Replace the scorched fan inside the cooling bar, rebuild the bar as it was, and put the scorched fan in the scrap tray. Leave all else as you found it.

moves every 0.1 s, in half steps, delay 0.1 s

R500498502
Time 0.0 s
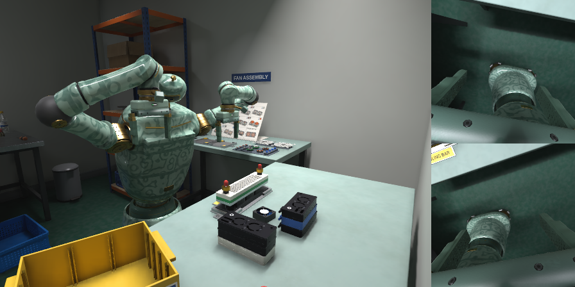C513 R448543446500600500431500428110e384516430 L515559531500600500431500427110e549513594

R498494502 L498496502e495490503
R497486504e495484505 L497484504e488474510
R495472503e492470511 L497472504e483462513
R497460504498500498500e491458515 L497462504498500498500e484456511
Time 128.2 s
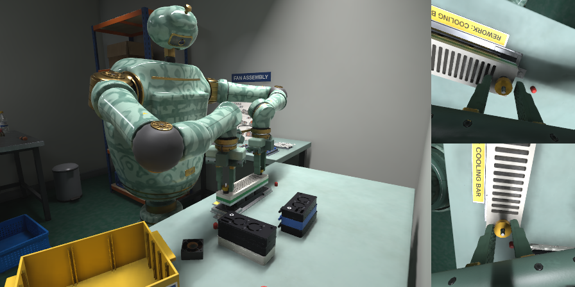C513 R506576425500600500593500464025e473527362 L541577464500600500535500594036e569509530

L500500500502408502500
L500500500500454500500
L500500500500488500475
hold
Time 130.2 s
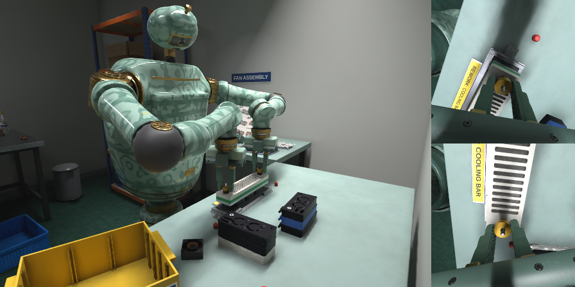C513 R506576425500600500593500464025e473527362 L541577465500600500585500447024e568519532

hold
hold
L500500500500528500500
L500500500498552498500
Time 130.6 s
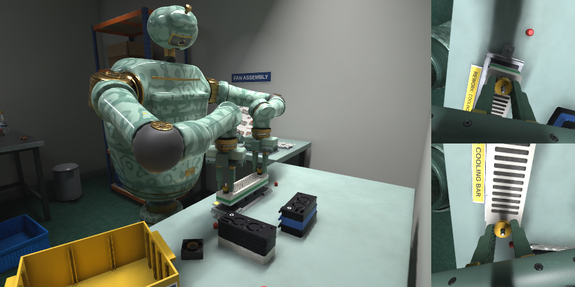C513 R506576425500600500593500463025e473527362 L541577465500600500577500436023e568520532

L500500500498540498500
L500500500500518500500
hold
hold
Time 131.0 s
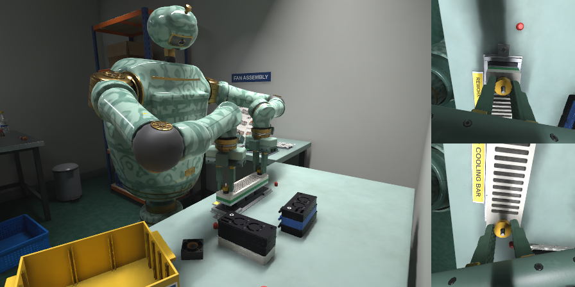C513 R506576425500600500593500463025e473527362 L541577465500600500565500424023e567521532

R502500500500500498512 L500500500500504500514
hold
R500500502
R498500502500500500500
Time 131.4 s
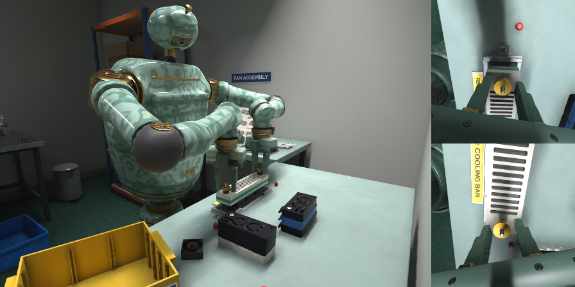C513 R506577425500600500593500463037e473527362 L541577464500600500564500423037e567521532

R498496502 L498496500
R500478500 L498478502
R500460500 L500460502
R495456495500498500500 L505454505500494500500
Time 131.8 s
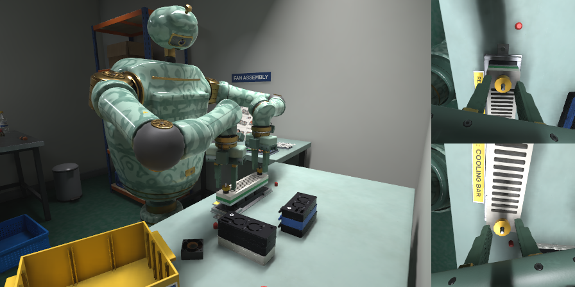C513 R506574424500600500593500463037e473526362 L541574465500600500564500423037e568520532

R493462486500492500500 L512462511500488500500
R486476467500484500500 L527476520500474500500
R478488449500476500491 L543488529502458500491
R470498435500468500500 L558496538502446500500
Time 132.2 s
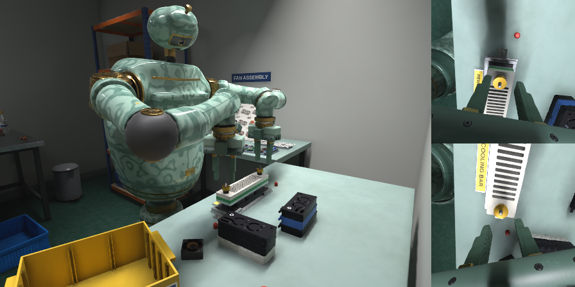C513 R504567419501600500596499471037e471520358 L545567468500600499574500433037e568513536

R467504430500466500500 L565502542500440500500
R473518440500470500500 L556518538500448500500
R480534455500478500500 L541534529500460500500
R489554473500488502500 L524552515500478500500
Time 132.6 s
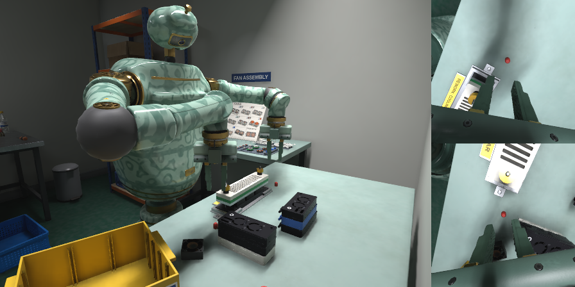C513 R498571405500600501600500495028e453518349 L558571476499600500595500470028e566513549

R496564489 L509562504500492500500
R498560498498500500500 L502558500
R498546500 L500546500
R498526502 L500526500498500498500
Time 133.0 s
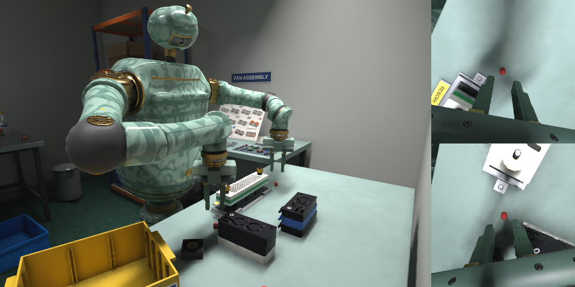C513 R497582404500600500600500497028e451522349 L560582477499600500596501473028e565518549

hold
hold
hold
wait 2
R500514500 L498514500
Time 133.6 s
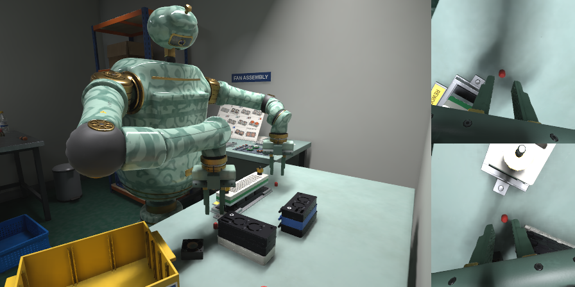C513 R497584404500600500600500497028e451524350 L560584477500600500596500473028e564520549

R502528498 L496528499
R503536496 L496538499
R500536498 L498540500
R500532500 L498534500
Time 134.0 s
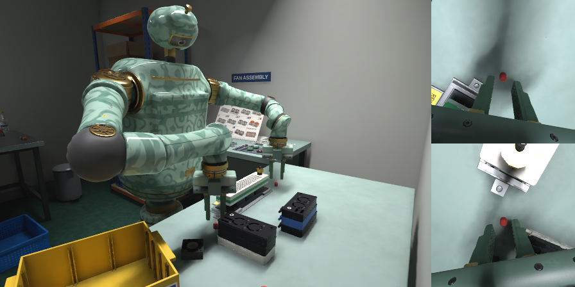C513 R498589404500600500600500497028e450527351 L560589477500600500596500473028e564523549

R500524502 L500524500
R500512500 L500514500
R498504500
hold
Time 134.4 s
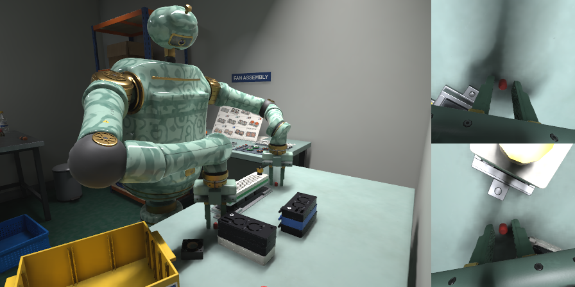C513 R498595403500600500600500497028e450530351 L559595477500600500596500473028e563526548

hold
R500498500500500500472 L500498502500500500472
hold
hold
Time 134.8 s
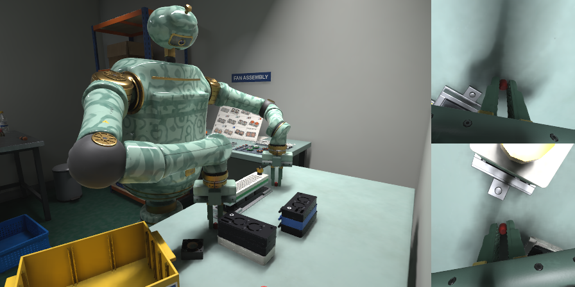C513 R498595403500600500600500497012e450530351 L559595477500600500596500473012e563526548

hold
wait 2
R500480502 L500482500
R498460502 L500462500
R498442500 L498444502
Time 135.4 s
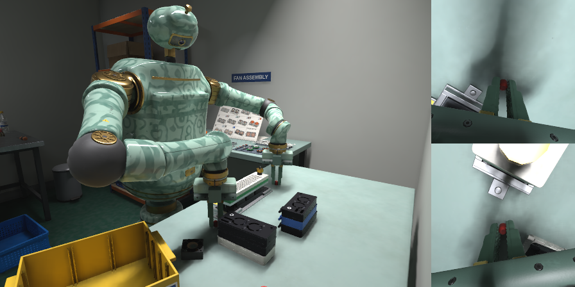C513 R498590404500600500600500497012e450528351 L560591477500600500596500473011e563524549

R500430500 L498432502
R500418500 L500422502
R500416502 L498420502
R503428515e525458499 L489426496502500500500
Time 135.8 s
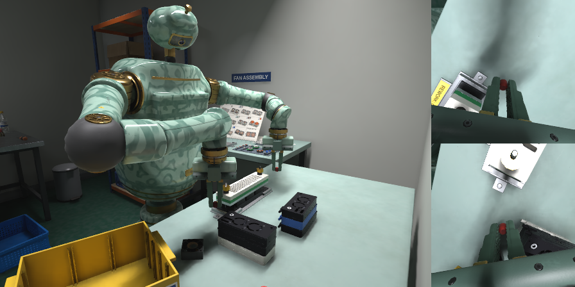C513 R498574404501600500600499497012e451519349 L559575477500600499596499473011e565516550

R509446528 L478442487
R519466547 L464462476
R524484562 L451480470
R527494571 L444492464
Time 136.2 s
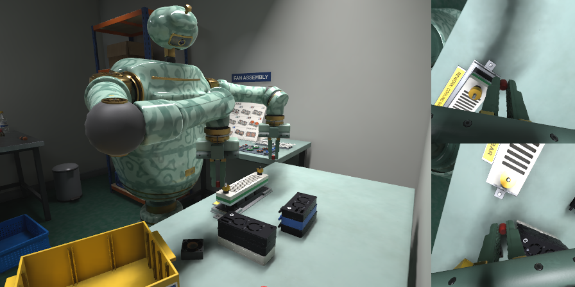C513 R501566413500600500600500497012e463516353 L552566472500600500596500473011e567510543

R525498568 L444498464
R520500555 L451500470500500502500
R514500542 L462500478
R507498524 L480498488
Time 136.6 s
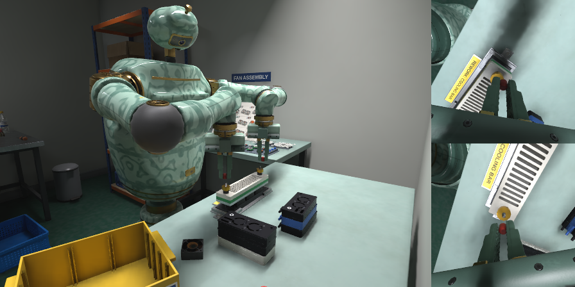C513 R506566424500600500600500497012e473517359 L543566466500600500596500473011e569510535

hold
hold
L500500500
R498502500 L498502500
R499514496 L498514500
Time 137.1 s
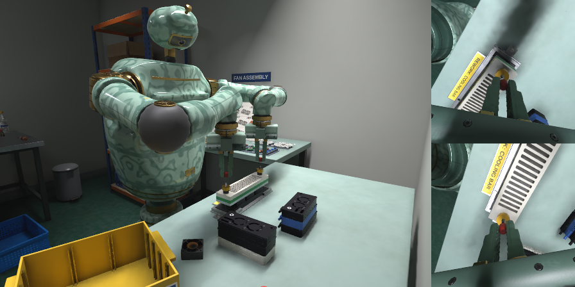C513 R506566426500600500600500497012e476517361 L541566465500600500596500473011e569510532

R497526493 L496526499
R499524496 L498526500
R500518500 L498520500
hold
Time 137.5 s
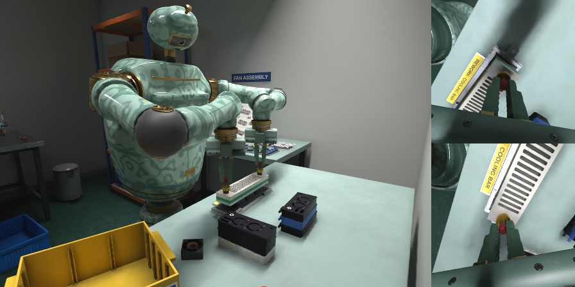C513 R506570425500600500600500497012e474520361 L541571465500600500596500473011e569514532

R498504500 L500506502
hold
hold
L500504502
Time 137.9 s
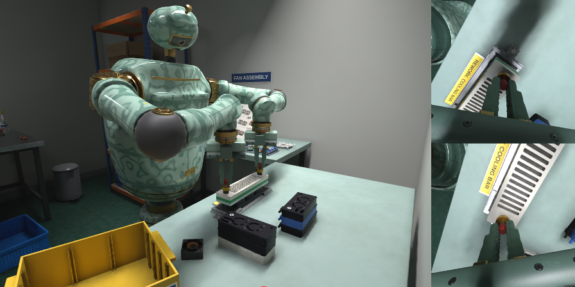C513 R506571425500600501600500497012e474520361 L541572465500600500596500473011e569514532

L500510502
L500512502
L500516502
R500500500 L500522502
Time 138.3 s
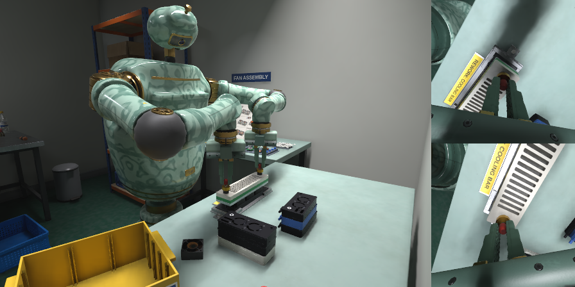C513 R506571425501600500600499497012e474520361 L541572465500600499596500473011e569515532

L500526502
R500504500 L500526502
R500510500
R500514500 L500518502
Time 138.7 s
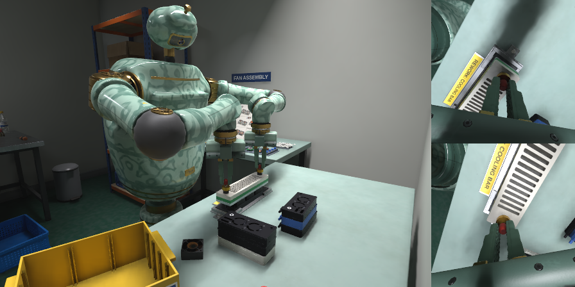C513 R506572425501600500600499497012e474521361 L541573464500600499596499473012e569515532

R500514500 L500512502
R500520500 L500508502
R500524500 L500502502
hold
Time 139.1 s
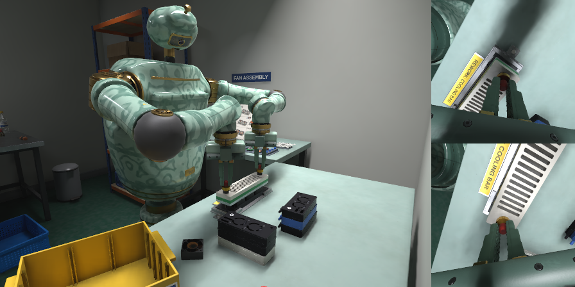C513 R506572425501600500600499497012e474521361 L541573464500600500596500473011e569515532

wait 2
R498516498 L500500502
R498508500 L500498502
R498502500
R498496500 L500496502
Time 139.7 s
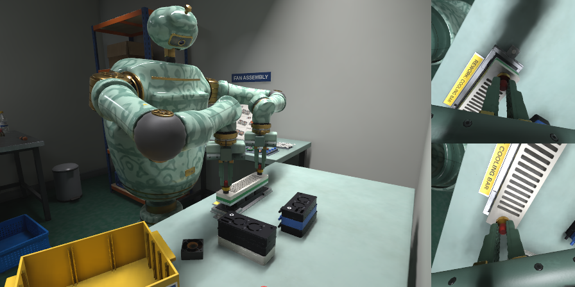C513 R506572425500600501600500497012e474521361 L541573464500600500596500473011e569515532

hold
R498494500
hold
hold
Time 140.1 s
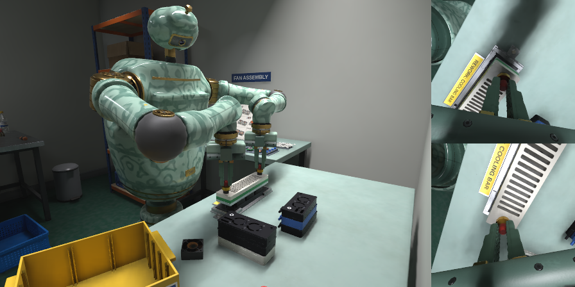C513 R506572425500600501600500497012e474521361 L541573465500600500596500473011e569515532

R500498500
R500500500500502500524 L502498502500500498524
hold
R498500500500500500500 L500500502
hold
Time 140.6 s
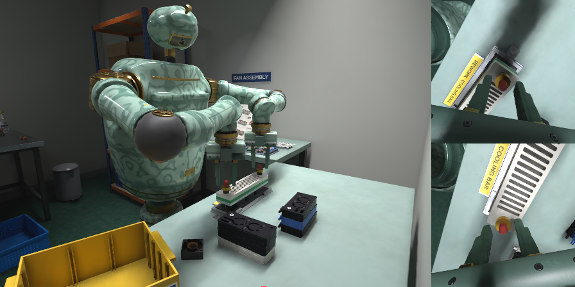C513 R506572425500600501600500496036e474521361 L541573465500600500596500473035e569515532

R500496500 L498496500
R498478500 L498478500
R495460495 L500456502
R488460477 L506440509
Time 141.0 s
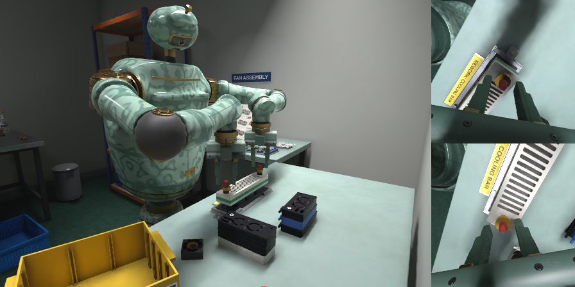C513 R506569425500600501600500497036e474518360 L541570465500600500596500473035e569511532

R482472458500498500528 L515432519
R473486433 L523438529
R464496417500498500500 L526450534
R458500406500496500500 L524464531
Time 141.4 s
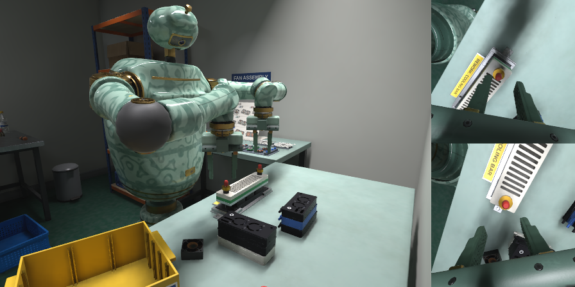C513 R501564414501600501600499498064e460515351 L545556469500600499596500473035e568503540

R457500402 L518474524
R455500399498496502500 L510486512
R454500403
R456504414500498500500
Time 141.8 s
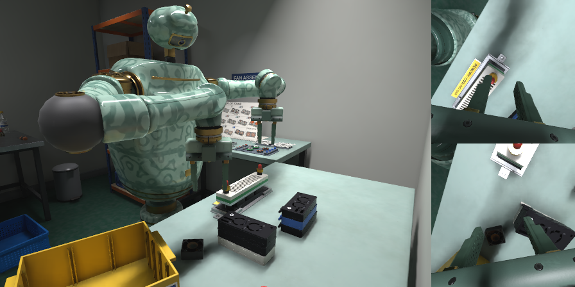C513 R492564393500600501600500501064e435511344 L548551473500600499596500473035e568501544

R461510429500498500500
R471530451
R483550472
R493554486
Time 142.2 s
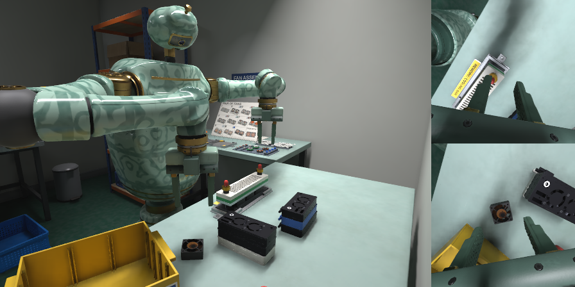C513 R485567380500600501600500502064e423510344 L548552473500600500596500473035e568501544

R497548495
R498528502
R500510502
hold
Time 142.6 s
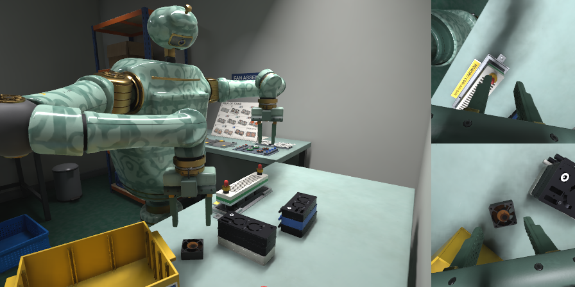C513 R484577378500600501600500502064e421514345 L548552473500600500596500473035e568501543

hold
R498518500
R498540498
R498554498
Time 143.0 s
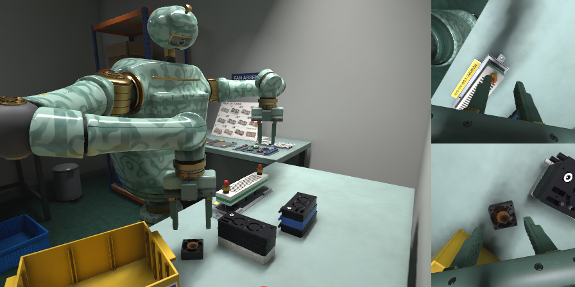C513 R484580378500600501600500502064e421514345 L548552473500600500596500473035e568501543

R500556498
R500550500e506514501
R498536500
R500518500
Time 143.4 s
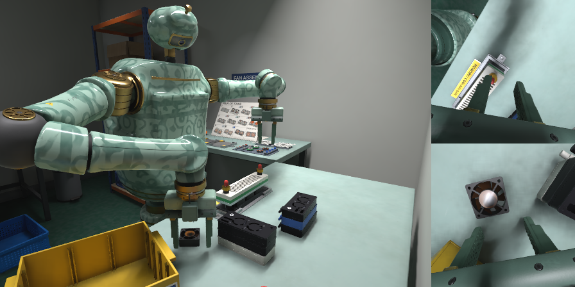C513 R484592378500600501600500502064e423519346 L548552473500600500596500473035e568501543

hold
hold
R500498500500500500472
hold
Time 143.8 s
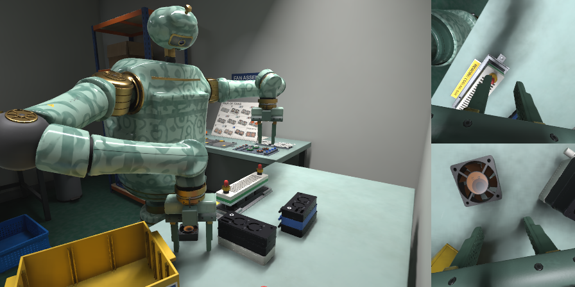C513 R484593378500600501600500502052e423519346 L548552473500600500596500473035e568501543

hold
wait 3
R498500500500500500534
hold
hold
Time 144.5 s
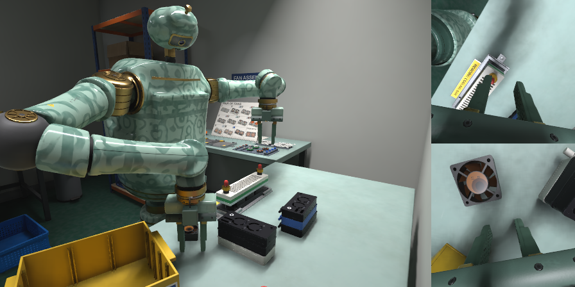C513 R484593378500600501600500502051e423519346 L548552473500600500596500473035e568501543

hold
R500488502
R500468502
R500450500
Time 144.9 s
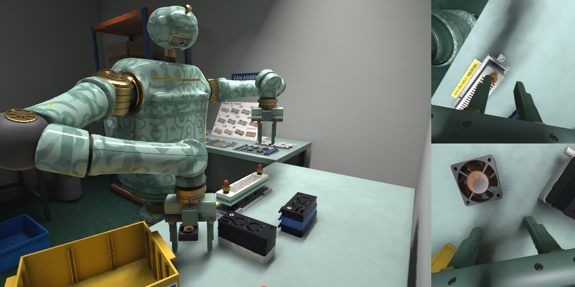C513 R484591378500600501600500502070e422518345 L548552473500600500596500473035e568501543

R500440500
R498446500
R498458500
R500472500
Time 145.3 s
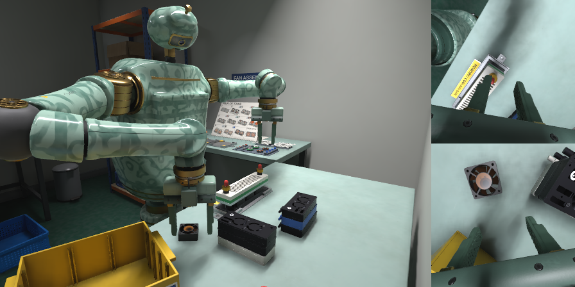C513 R484580378500600500600500502070e421514345 L548552473500600500596500473035e568501543

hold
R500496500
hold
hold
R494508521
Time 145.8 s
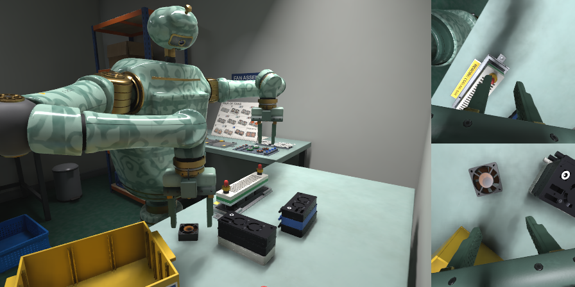C513 R484577378500600501600500502070e421513345 L548552473500600500596500473035e568501543

R489514543
R486520560
R485522566
R486520560
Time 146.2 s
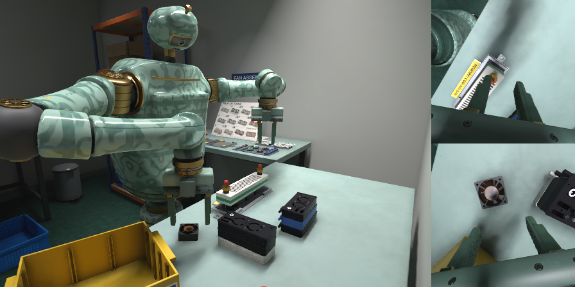C513 R482580387500600500600500502070e425517345 L548552473500600500596500473035e568501543

R487516546
R493508527
hold
hold
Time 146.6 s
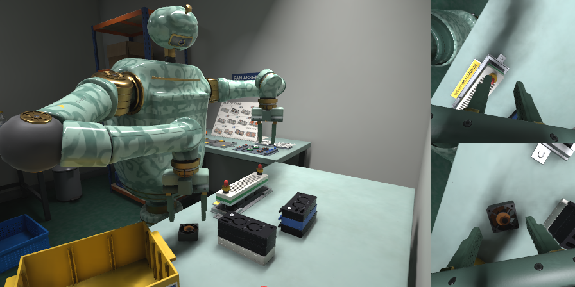C513 R480583396500600501600500502070e429520346 L548552473500600500596500473035e568501543

R498500500
R498504500
R500520500
R500538500
R500542500e504512503
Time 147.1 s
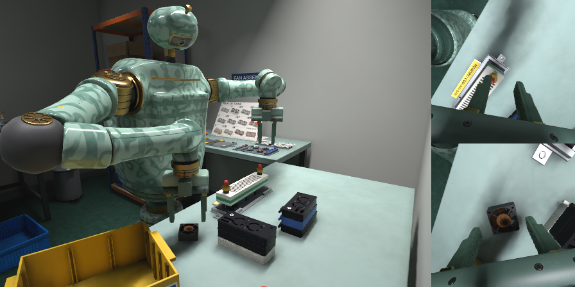C513 R480586395500600501600500502070e429522346 L548552473500600500596500473035e568501543

R500536500
R500520502
hold
hold
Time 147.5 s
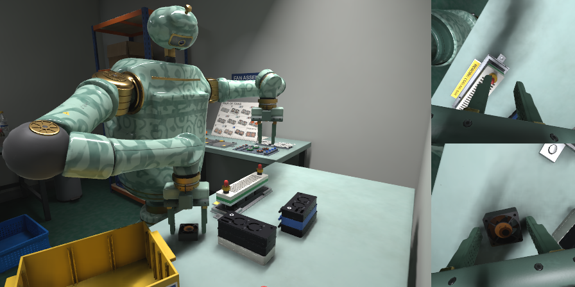C513 R480593396500600501600500502070e429524346 L548552473500600500596500473035e568501543

R500498500498500500466
hold
hold
hold
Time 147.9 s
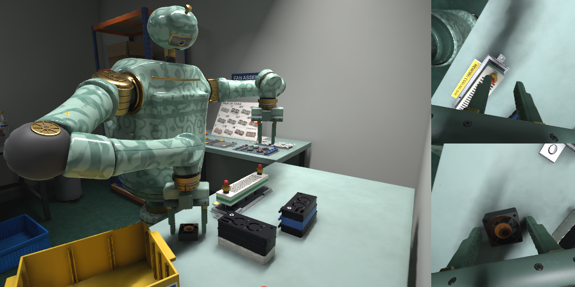C513 R480593396500600500600500502070e430524346 L548552473500600500596500473035e568501543

hold
hold
hold
hold
R500480498
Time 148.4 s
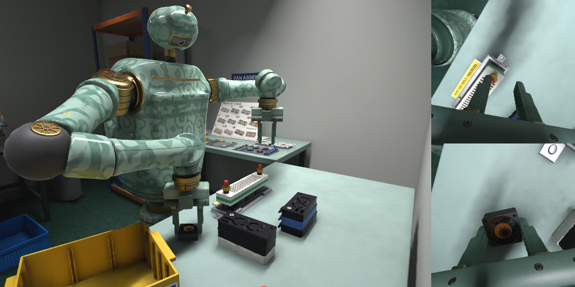C513 R480593396500600500600500502049e430524346 L548552473500600500596500473035e568501543

R501460494500498500500
R505448476500494500500
R511444457500490500500
R517444434500486500500
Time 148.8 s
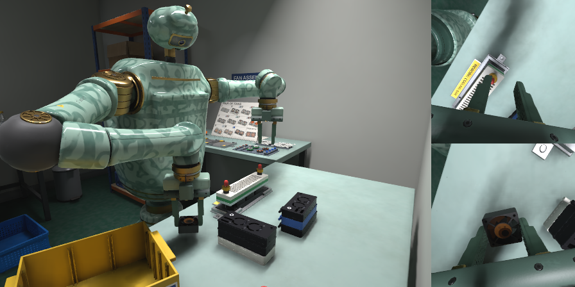C513 R481583391500600500600500506049e427518345 L548552473500600500596500473035e568501543

R524446421500482500500
R532456413500478500500
R538466410500476500500
R544476411500476500500
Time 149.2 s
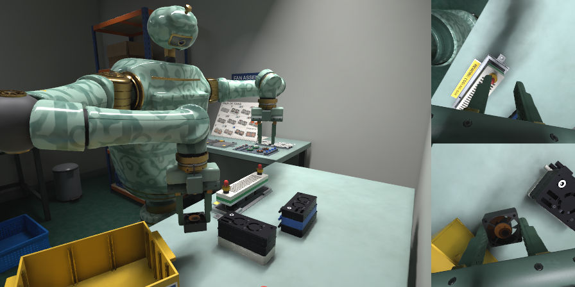C513 R488573372500600501598500521049e422511344 L548552473500600500596500473035e568501543

R548484412498474498500
R553490411498472498500
R555496411498472500500
R557500411498472500500
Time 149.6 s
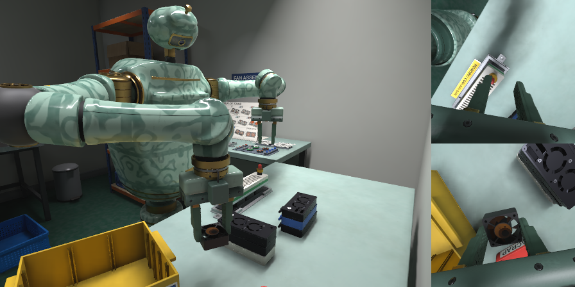C513 R497571355500600501593500538049e426509344 L548552473500600500596500473035e568501543

R557502411498472498500
R554502415498472498500
R553502417496472499500
R550504424496476499500
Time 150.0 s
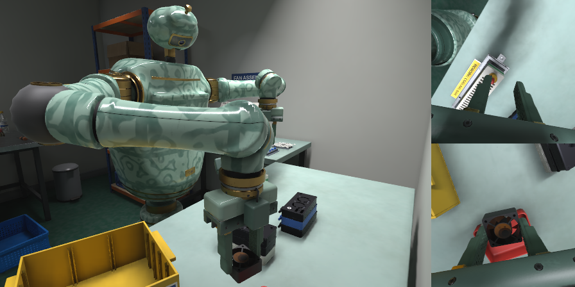C513 R510571334500600501581499558049e440508345 L548552473500600500596500473035e568501543

R542510435498480500500
R529522455498484498500
R518528473498490500500
R507522487498496500500
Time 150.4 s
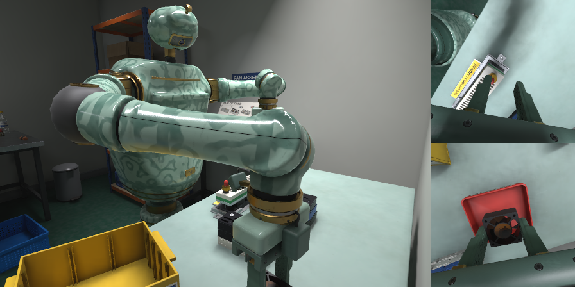C513 R517575323500600501574499567049e450510347 L548552473500600500596500473035e568501543

hold
hold
hold
R492514500
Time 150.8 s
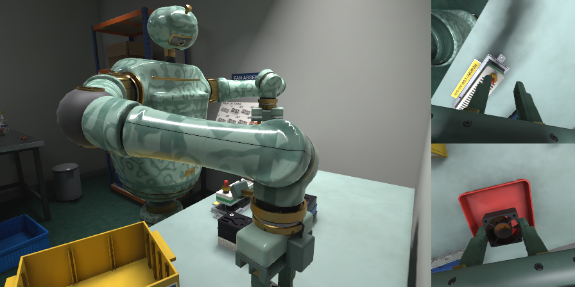C513 R517576323500600501574499567049e451511347 L548552473500600500596500473035e568501543

R486530499
R488544500
R496550501
R500550502
